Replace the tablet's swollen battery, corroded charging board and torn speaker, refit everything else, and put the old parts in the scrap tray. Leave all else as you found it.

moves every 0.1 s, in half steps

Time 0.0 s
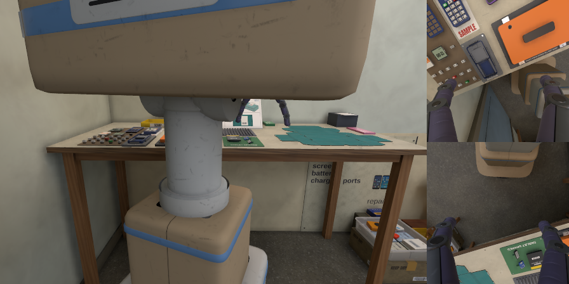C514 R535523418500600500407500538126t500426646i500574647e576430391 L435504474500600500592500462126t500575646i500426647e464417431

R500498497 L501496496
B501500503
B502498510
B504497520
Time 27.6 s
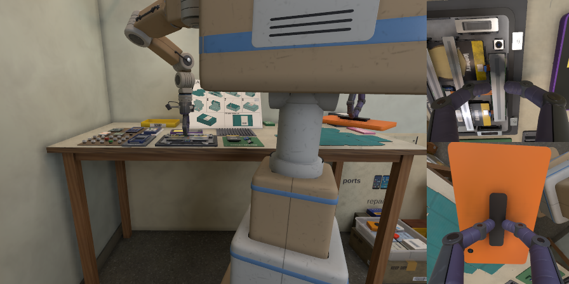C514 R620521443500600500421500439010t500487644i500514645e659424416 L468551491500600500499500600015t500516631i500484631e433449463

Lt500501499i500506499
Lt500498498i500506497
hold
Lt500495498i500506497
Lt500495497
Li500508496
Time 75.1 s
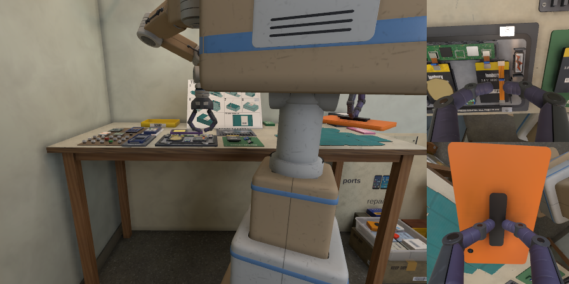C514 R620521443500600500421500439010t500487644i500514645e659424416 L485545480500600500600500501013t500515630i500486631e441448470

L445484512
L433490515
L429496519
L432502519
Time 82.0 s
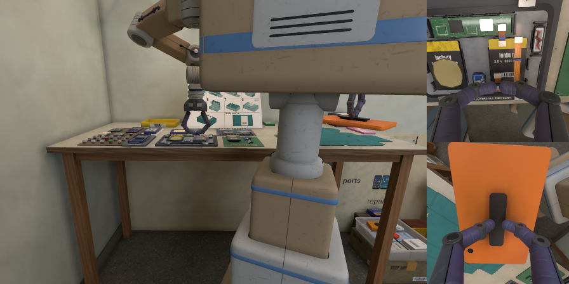C514 R620521443500600500421500439010t500487644i500514645e659424416 L480547471499600500600501501003t500510631i500491632e435449465

L504516493
L500510497
L501506499
hold
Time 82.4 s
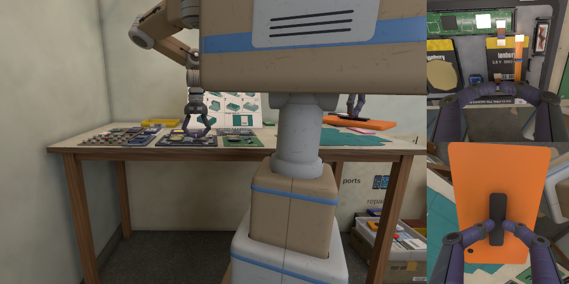C514 R620521443500600500421500439010t500487644i500514645e659424416 L480550470500600500600500501003t500510631i500491632e436451466

Lt500493495i500513492
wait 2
Lt500496497i500507496
L500494497t500499500i500501500
L500492497t500502500i500498500
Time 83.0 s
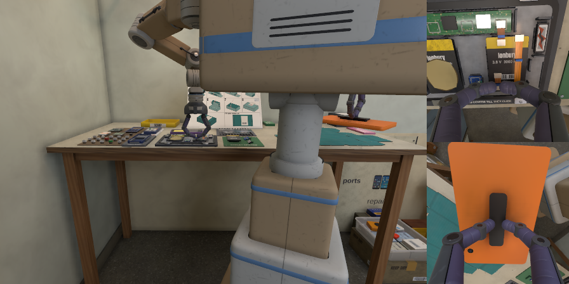C514 R620521443500600500421500439010t500487644i500514645e659424416 L480550470500600500600500501003t500510631i500491632e436451466

L503490497t500505500i500495500
L503486497t500511500i500489500
L500482497t500520499i500479499
L496482499t500520503i500479503
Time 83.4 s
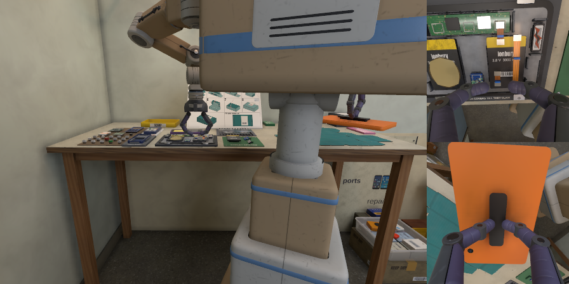C514 R620521443500600500421500439010t500487644i500514645e659424416 L480547470500600500600500501034t500527631i500476632e435450465

L487482498
L477482500
L466486500
L459490501
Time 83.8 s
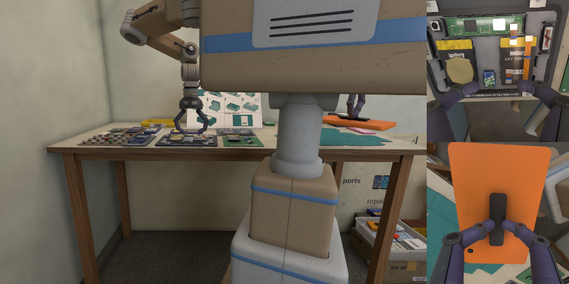C514 R620521443500600500421500439010t500487644i500514645e659424416 L474544471500600500600500501054t500536634i500465635e430449460

L456494501
L455496502
L455500502
L459504501
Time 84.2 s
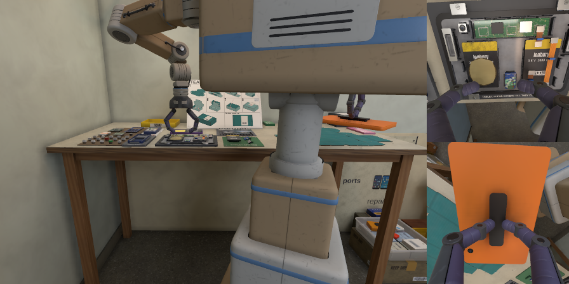C514 R620521443500600500421500439010t500487644i500514645e659424416 L466544472500600500600500501054t500536634i500465635e424449451

L463508500
L473512501
L483516500
L493516499
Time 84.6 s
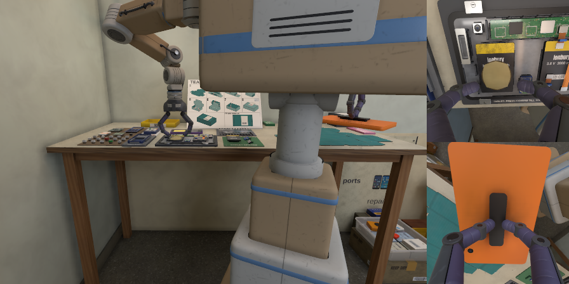C514 R620521443500600500421500439010t500487644i500514645e659424416 L460548472500600500600500501054t500536634i500465635e422450447

L499514499
L500510497
L501508496
L501506499
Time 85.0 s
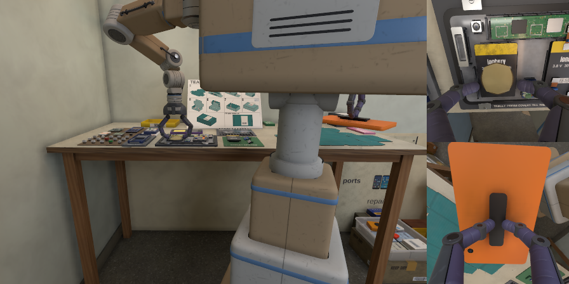C514 R620521443500600500421500439010t500487644i500514645e659424416 L459551472500600500600500501054t500536634i500465635e422450448

L501504499
hold
hold
Lt500500501
Lt500494497i500505496
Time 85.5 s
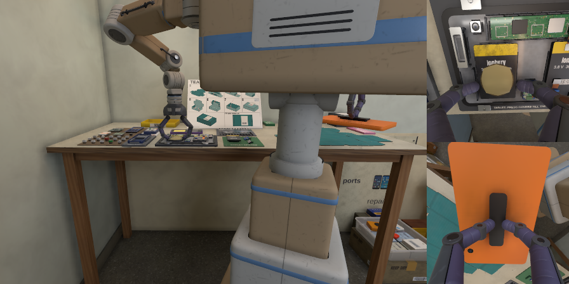C514 R620521443500600500421500439010t500487644i500514645e659424416 L459552472500600500600500501053t500535634i500465634e423450448

hold
Lt500496497i500499500
Lt500500501i500504500
Lt500499501i500506500
Lt500498500i500508498
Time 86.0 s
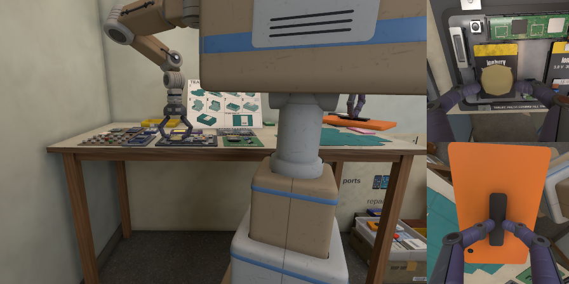C514 R620521443500600500421500439010t500487644i500514645e659424416 L459551472500600500600500501048t500532632i500468632e423450448

Lt500496498i500508497
Li500508497
Lt500495498i500509497
L501496499t500494498i500510496
Lt500493498i500511496
hold
Lt500492497i500513495
hold
Lt500491497i500515495
hold
Lt500490496i500517493
L500494497
L500492497t500489496i500518493
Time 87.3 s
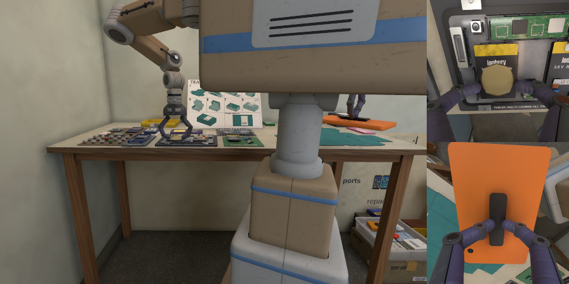C514 R620521443500600500421500439010t500487644i500514645e659424416 L459551472500600500600500501047t500532632i500468632e423450448

L501490499t500488495i500519492
L503488497
L501486496
L500484497
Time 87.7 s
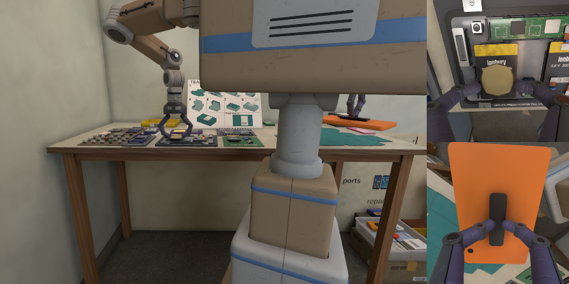C514 R620521443500600500421500439010t500487644i500514645e659424416 L459550472500600500600500501047t500532632i500468632e422450447

L500478497
L500470497
L500462497
L501450499
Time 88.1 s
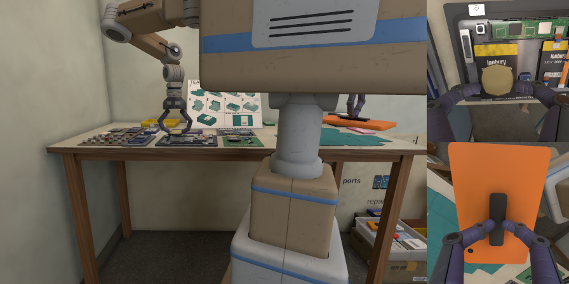C514 R620521443500600500421500439010t500487644i500514645e659424416 L459544472500600500600500501047t500532632i500468632e421449445

L500444497
L500452497
L501466499
L503482497
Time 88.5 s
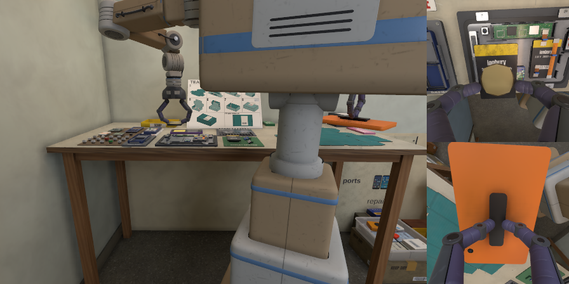C514 R620521443500600500421500439010t500487644i500514645e659424416 L459535472500600500600500501047t500532632i500468632e420449442

hold
hold
hold
B500501499
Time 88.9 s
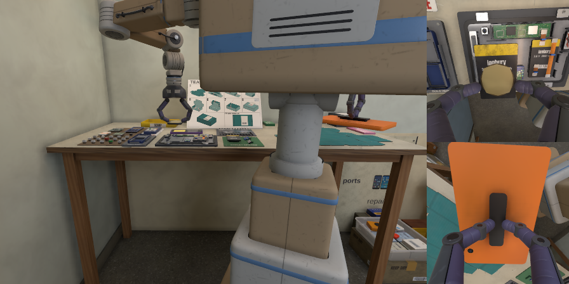C514 R620521443500600500421500439010t500487644i500514645e659424416 L459534472500600500600500501047t500532632i500468632e420449442

B498506498
B494515495
B491525492
B488534489
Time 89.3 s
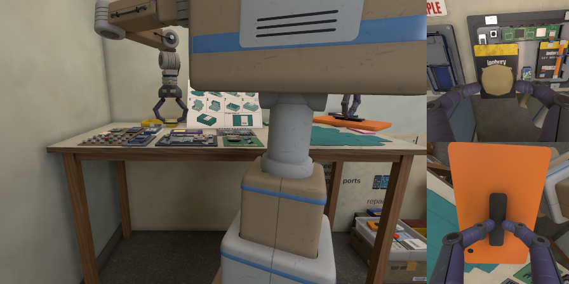C514 R615521442500600500420500440010t500487644i500514645e653424415 L455534474499600500600501500047t500532632i500468632e414449444

B486540487
B484546485
B482549484
B482551484
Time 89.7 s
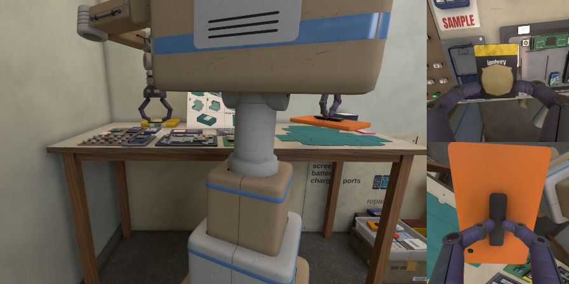C514 R597521441500600500417500444010t500487644i500514645e634424412 L438534479500600500600500495047t500532632i500468632e397449451

L500496497 B482550484
B483547485
B485543486
B487537488
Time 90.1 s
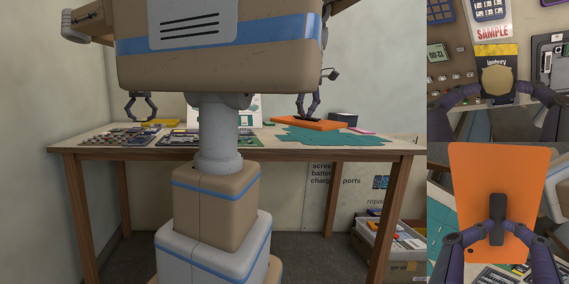C514 R576521440500600500414500448010t500487644i500514645e614424409 L419534486500600500600500490047t500532632i500468632e379448460

B490528491
B493519494
B497509497
hold
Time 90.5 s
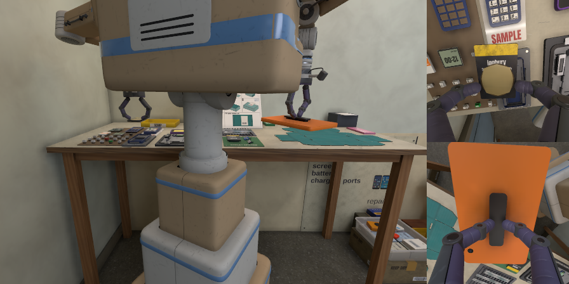C514 R569521440500600500414500450010t500487644i500514645e605424408 L413534489500600500599500489047t500532632i500468632e371448464

hold
hold
hold
hold
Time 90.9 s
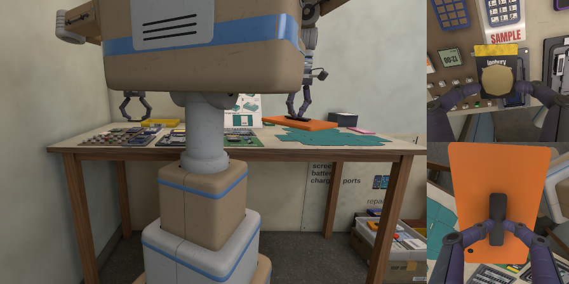C514 R570521440500600500414500449010t500487644i500514645e605424408 L414534489500600500599500489047t500532632i500468632e371449464

hold
hold
L504496510503500500500
L504498527506498500500
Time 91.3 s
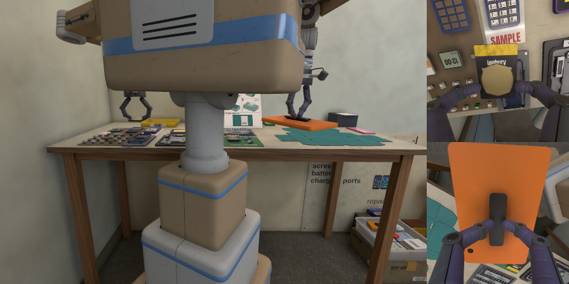C514 R570521440500600500414500449010t500487644i500514645e605424408 L414534491500600501599500489047t500532632i500468632e371448464

L509498552508498500500
L512498575513498499500
L515498592516498499500
L516498599516496499500
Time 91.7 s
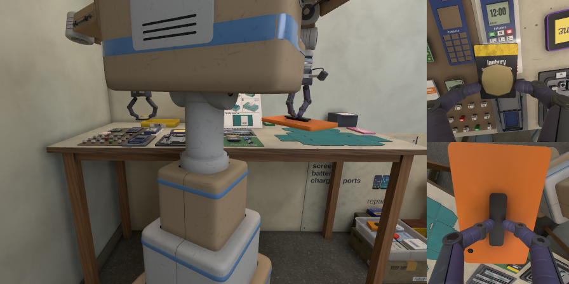C514 R570521440500600500414500449010t500487644i500514645e605424408 L416535505501600508600500491047t500532632i500468632e376448471

L517498601516496499500
L517500603516496499500
L516500599516498499500
L516498599517498500500
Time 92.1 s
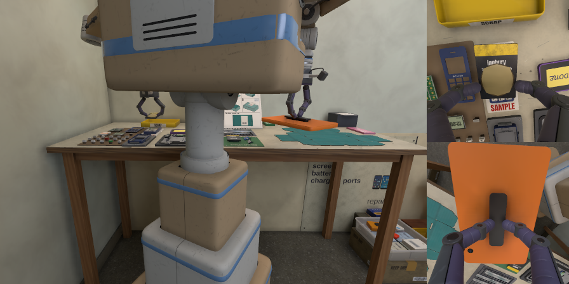C514 R570521440500600500414500449010t500487644i500514645e605424408 L420536531501598519600500493047t500532632i500468632e384448480

L517498603517496500500e552494547
L517500603517496500500e558498544
L516498602517498500500
L516502602516498499500
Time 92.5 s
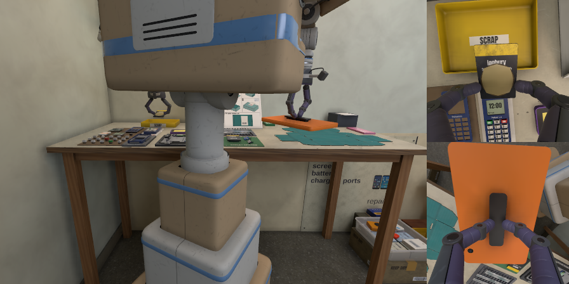C514 R570521440500600500414500450010t500487644i500514645e605424408 L423536551501596528600500495047t500532632i500468632e395448489

L516504596516496499500
L515508584517496500500
L512512561514498500500
L507512538
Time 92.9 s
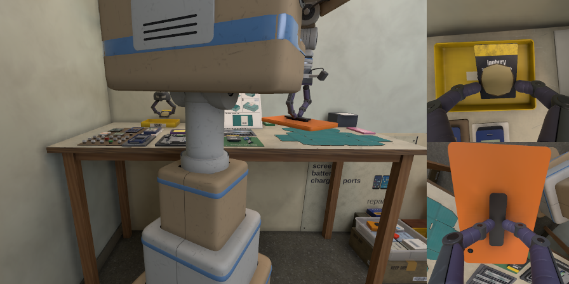C514 R570521440500600500414500449010t500487644i500514645e605424408 L426539570501593537600500498047t500532632i500468632e408451496

L501506516506500500500
hold
hold
hold
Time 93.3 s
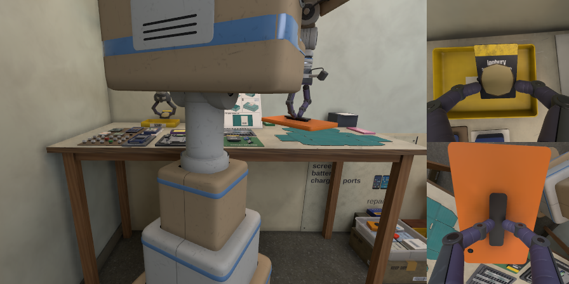C514 R570521440500600500414500449010t500487644i500514645e605424408 L427540572501592539600500498047t500532632i500468632e410453496

hold
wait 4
L497504494
L494516494
L496526496
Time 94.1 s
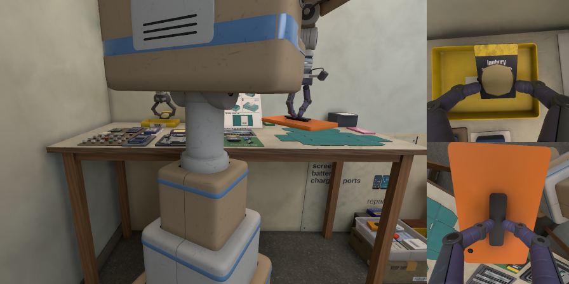C514 R570521440500600500414500449010t500487644i500514645e605424408 L426542572501592539600500498047t500532632i500468632e410454496

L500532494
L501530496
L501526496
L501518496
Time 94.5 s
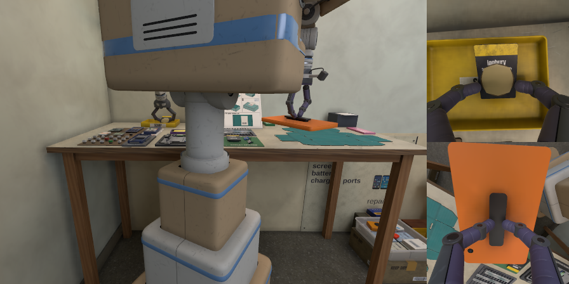C514 R570521440500600500414500449010t500487644i500514645e605424408 L426549572501592539600500498047t500532632i500468632e413458496

L500508497
L500504494
L500504494
L500504497
